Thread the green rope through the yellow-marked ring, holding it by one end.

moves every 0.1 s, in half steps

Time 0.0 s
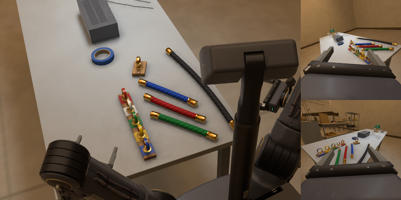C545 R565764520417507556555488583110e607684470 L435758460520507598593531479110e438680381

R501498497500500500497 L501498497
R491504501498500497500
R473510506495500492491
R447520510490500485500
R428528513483500478492
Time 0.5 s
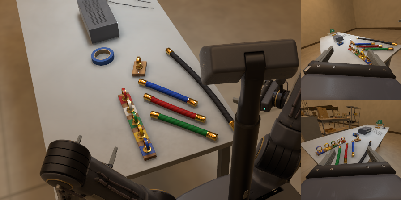C545 R556768521418517555554488584095e605683469 L435758459520507598593531479110e438680381

R414534518480498472500 L500500500
R409536518479500471493
R408536519479500471500
R409536518479500471493
R409536518479500471500
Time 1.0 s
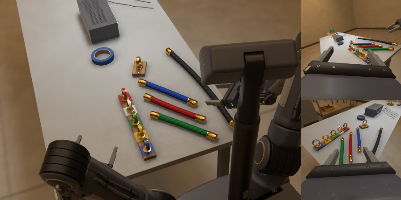C545 R531778527427548548550491586080e596680470 L435758460520507598593531479110e438680381

R409536518479500471493
R408534516478498469500
R408534516478498469494
R411536517481500470500
R416538518482500471495
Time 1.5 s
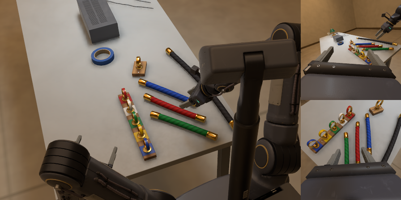C545 R506789532444575535547494588062e584684482 L435758460520507598593531479110e438680381

R423540517480500472500
R436542515481500474500e457562570
R447536506487500480500e444542546
R463526502491500487500e457532530
R485516503496500493500
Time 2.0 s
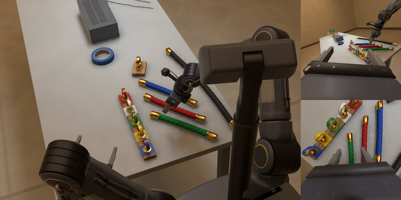C545 R491798535459588523546498589062e575699499 L434758460520507598593531479110e438680381

R496506500498500497500
R500500500
hold
R502500499
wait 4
R503498498
hold
hold
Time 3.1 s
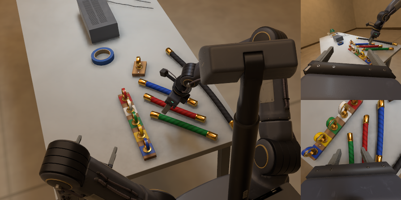C545 R491799535460589523546498589062e574700499 L435758460520507598593531479110e438680381

R502500499500500500496
R500518500
R496538500500502500493
R492556503
R492562503500502500500
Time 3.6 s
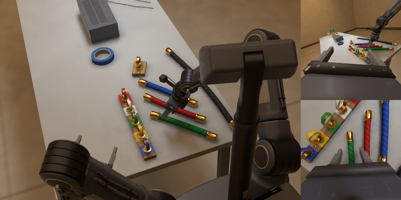C545 R489808535460589523547498588055e569703502 L435758460520507598593531479110e438680381

R495558503
R494548502
R497536502
R498526501
R500514500
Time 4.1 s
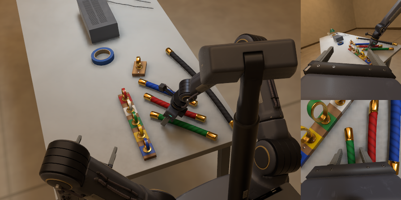C545 R488819536460589523547498588055e562709505 L435758460520507598593531479110e438680381

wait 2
R502498499500500500460
R502498499500500500460
R502498499500500500460
hold
R502498499500500500460
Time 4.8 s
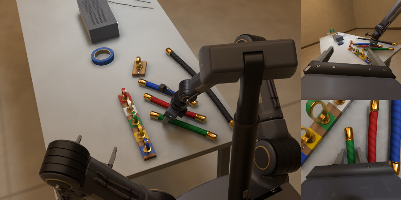C545 R488820536461589523547498588031e562710505 L435758460520507598593531479110e438680381

R502498499501500502462
hold
R501498497500500500500
hold
hold
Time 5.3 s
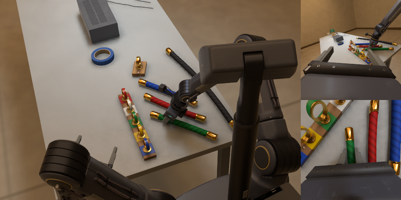C545 R488819536460589523547498588023e561710505 L435758460520507598593531479110e438680381

hold
R502480499
R502462499500498500500
R500458493503488501500
R499466484506476501500
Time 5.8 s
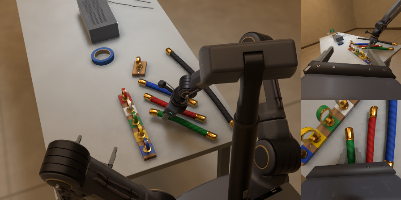C545 R488813535459589522541497591023e566708504 L435758460520507598593531479110e438680381

R499474479506468501500
R498484478504466500500
R499492479506466501500
R498496478506468501500
R499498477504466502500
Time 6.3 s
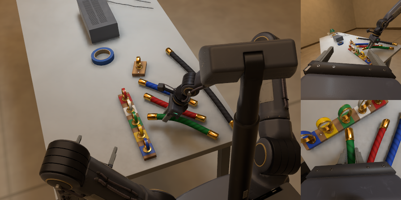C545 R487810529453587513511492599023e575712507 L435758460520507598593531479110e438680381

R498498478504466502500
R498500478505466504500
R495500477505466504500
R494502480504466502500
R492504484504468502500
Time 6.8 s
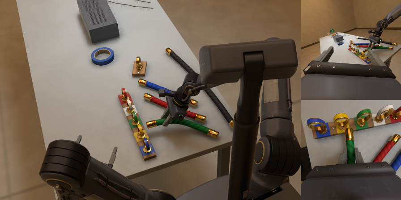C545 R486811524449586500480488597023e583721511 L435758460520507598593531479110e438680381

R493502485504474502500
R495500489504480502500
R498500494
R500500496501496502500
hold
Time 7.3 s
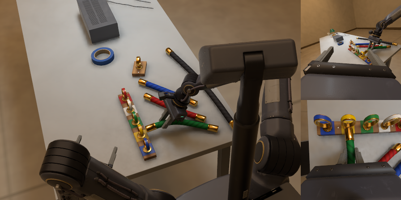C545 R484811522448585496469485594023e584726513 L435758460520507598593531479110e438680381

R502498499500498500500
R502498499
hold
hold
hold
